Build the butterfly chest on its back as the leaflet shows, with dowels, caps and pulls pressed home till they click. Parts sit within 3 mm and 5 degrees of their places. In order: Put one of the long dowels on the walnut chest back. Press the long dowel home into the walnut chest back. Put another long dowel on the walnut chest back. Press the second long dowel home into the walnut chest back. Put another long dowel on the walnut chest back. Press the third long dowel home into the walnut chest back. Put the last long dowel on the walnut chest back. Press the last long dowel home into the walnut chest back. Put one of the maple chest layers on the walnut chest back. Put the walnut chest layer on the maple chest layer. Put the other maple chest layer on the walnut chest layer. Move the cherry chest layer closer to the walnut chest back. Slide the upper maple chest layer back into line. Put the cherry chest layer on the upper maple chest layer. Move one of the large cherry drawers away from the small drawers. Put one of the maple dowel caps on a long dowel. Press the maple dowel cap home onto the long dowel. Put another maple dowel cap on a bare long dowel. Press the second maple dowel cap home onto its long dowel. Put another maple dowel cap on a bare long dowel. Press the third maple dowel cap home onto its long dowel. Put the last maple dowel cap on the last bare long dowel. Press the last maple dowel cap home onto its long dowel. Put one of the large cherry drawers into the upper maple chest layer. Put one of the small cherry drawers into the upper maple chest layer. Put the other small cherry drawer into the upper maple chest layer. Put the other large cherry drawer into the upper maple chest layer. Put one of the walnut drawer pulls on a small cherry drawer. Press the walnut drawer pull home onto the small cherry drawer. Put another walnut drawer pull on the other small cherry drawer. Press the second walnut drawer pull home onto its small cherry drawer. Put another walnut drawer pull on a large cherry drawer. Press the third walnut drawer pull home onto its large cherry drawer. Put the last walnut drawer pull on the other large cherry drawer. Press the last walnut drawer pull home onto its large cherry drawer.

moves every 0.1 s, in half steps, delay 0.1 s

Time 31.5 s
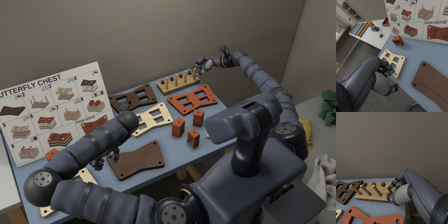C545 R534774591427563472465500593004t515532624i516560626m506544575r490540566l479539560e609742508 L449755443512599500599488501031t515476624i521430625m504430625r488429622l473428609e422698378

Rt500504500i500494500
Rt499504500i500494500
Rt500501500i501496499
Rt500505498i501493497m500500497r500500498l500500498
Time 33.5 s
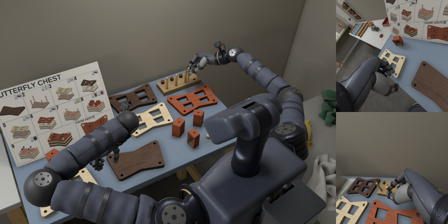C545 R522760570432563463453501588000t515535624i516556626m506544566r490541559l479541553e619739507 L449755443512599500599488501031t515476624i521430625m504430625r488429622l473428609e422698378

R448500407498484500500e513500496
R448502407498484500500
R448502407498484500500
R448502407498484500500
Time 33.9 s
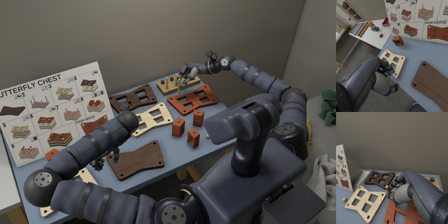C545 R511760549436562455443502582000t515535624i516556626m506544566r490541559l479541553e621740506 L449755443512599500599488501031t515476624i521430625m504430625r488429622l473428609e422698378

R448500407498486500500
R448500407498486500500
R448502407498484500500e479504506
R448502409498484500500e473500509
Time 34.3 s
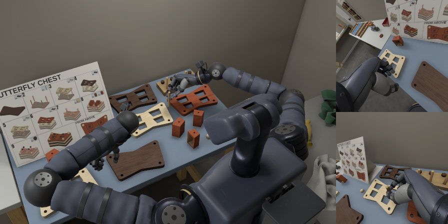C545 R500760529442562447435503576000t515535624i516556626m506544566r490541559l479541553e618741506 L449755443512599500599488501031t515476624i521430625m504430625r488429622l473428609e422698378

R446500410500484498500
R448500407500484498500
R448500407498484500500
R448502407498486500500
